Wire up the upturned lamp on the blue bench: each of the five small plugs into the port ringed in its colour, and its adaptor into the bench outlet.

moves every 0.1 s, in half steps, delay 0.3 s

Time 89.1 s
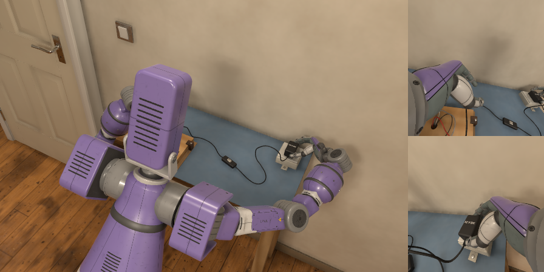C546 R605781510427563527538504593056t518510624i525581625m508581625r490544556e582763421 L491750531575564485480500402020t515478624i515429625m507457574r490460566e409782501

R496536500496500500500
R496536500
hold
R494534501
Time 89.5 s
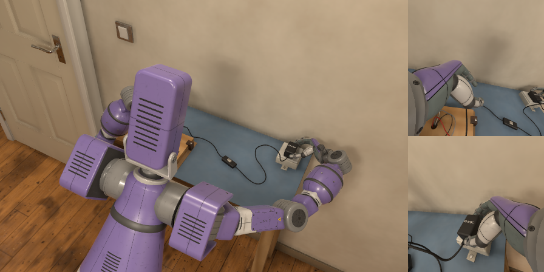C546 R605783510426562527537503593056t521510624i526581625m509581625r490544556e582764422 L491750531575564485480500402020t515478624i515429625m507457574r490460566e409782501

R494516501
R494500501e505496488
R496498500
R497500499
hold
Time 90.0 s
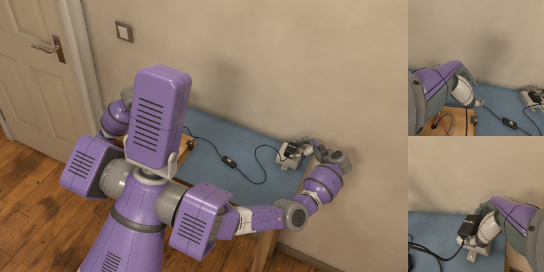C546 R605782510426562527537504593056t519510624i525581625m508581625r490544556e582763421 L492751531575564485480500402020t515478624i515429625m507457574r490460566e409782501

Rt504551483m498474492
Rt503540490i498480497m499480495
R497498499t501514499i499493500m500493499
R497496499t500499500i500501500m501500500
Rt500499500i500501500m500501500
R497494499t500499500i500501500m500501500
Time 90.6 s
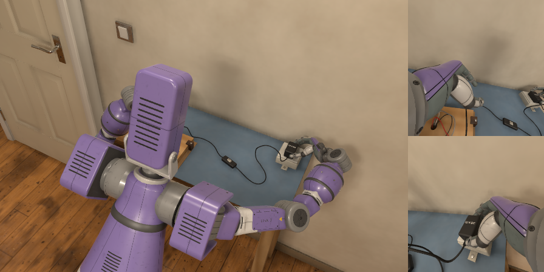C546 R605782510427563526538505592057t517510624i524582626m507582625r490544556e582763420 L492751531575564485480500402020t515478624i515429625m507457574r490460566e409782501

R499490498t501498500i500502500m500502500
R503486496t500495500i500505500m500505500r500499502
R507472492t499491500i500511500m500511500r500499505
R512456487t499489500i500514500m499515500r500499505
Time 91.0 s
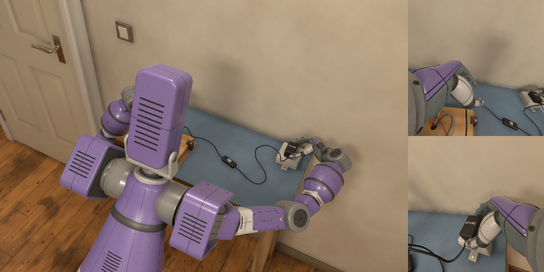C546 R604780510427563526537505593063t517507624i524585626m507585625r490544556e583762420 L492751531575564485480500402020t515478624i515429625m507457574r490460566e409782501

R514438479m499511500r500499505
R517426471t499496500i500503500m499503500r500499505
R516428470i500498500r500498504
R516434470m500498500r500499503
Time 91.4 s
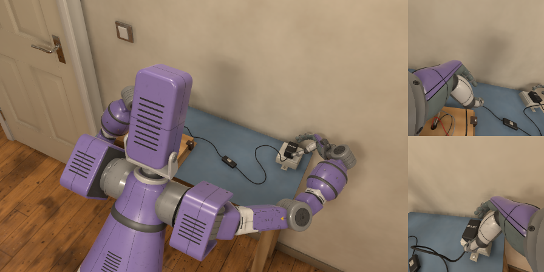C546 R607771507427563526538505593088t516496624i524599626m506599626r490542561e584759419 L492751531575564485480500402020t515478624i515429625m507457574r490460566e409782501

R511454477t500501500
R506472486
R502488495
hold
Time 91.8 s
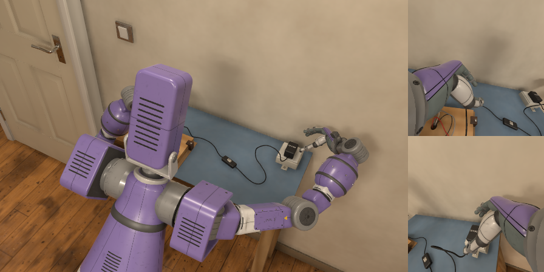C546 R610758501427563526538505592087t515496624i524597626m506598626r490540566e587752417 L492751531575564485480500402020t515478624i515429625m507457574r490460566e409782501

R500500500
hold
hold
hold
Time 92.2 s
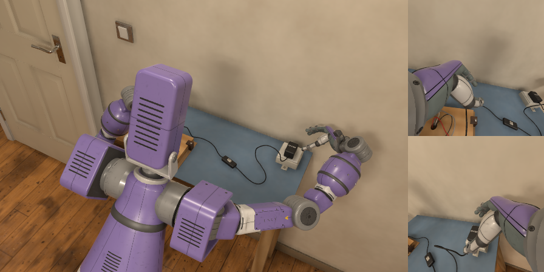C546 R610756500427563526537505593086t515496624i524597626m506598626r490541566e587752417 L492751531575564485480500402020t515478624i515429625m507457574r490460566e409782501

hold
hold
hold
hold
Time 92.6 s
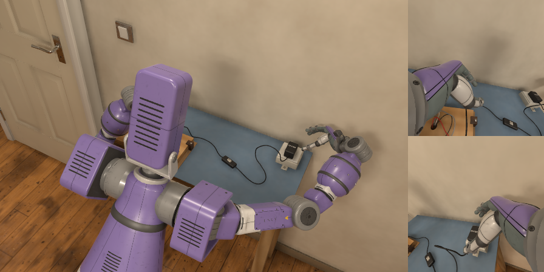C546 R610756500427563526537505593086t515496624i524597626m506598626r490541566e587752417 L492751531575564485480500402020t515478624i515429625m507457574r490460566e409782501

hold
hold
hold
hold
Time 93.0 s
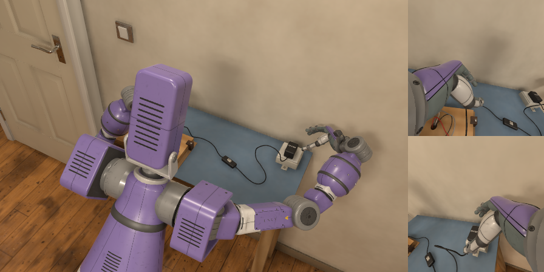C546 R610756500427563526537505593086t515496624i524597626m506598626r490541566e587752417 L492751531575564485480500402020t515478624i515429625m507457574r490460566e409782501

done
